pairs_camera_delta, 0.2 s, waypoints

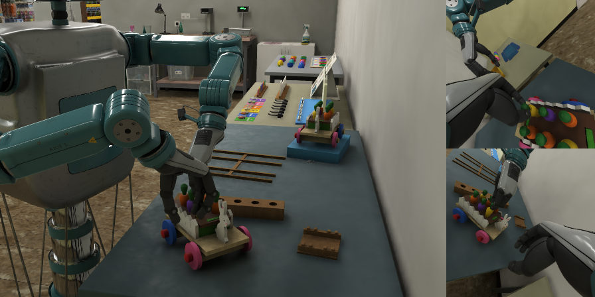R -64 115 787, 0 95 33, 81 -19 55, 30, tips 15 25 124, 24 69 125, 6 69 125. L -52 94 973, 1 94 33, 23 -32 92, 5, tips 15 -32 124, 16 -58 125, 7 -44 63. Base. Camera 1403, 0 -95 -32

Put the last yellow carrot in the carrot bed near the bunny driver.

R: grip=+1 thumb thumb_x=+1 thumb_y=-1 thumb_z=+0 index index_x=+0 index_y=+0 index_z=+0 middle middle_x=+0 middle_y=+0 middle_z=+0 | L: position x=+0 y=+12 z=+4 grip=-5 thumb thumb_x=+1 thumb_y=-9 thumb_z=-3 index index_x=+1 index_y=+9 index_z=-3 middle middle_x=+0 middle_y=+0 middle_z=+0 | base forward=+0 left=+0 turn_left=+0.0
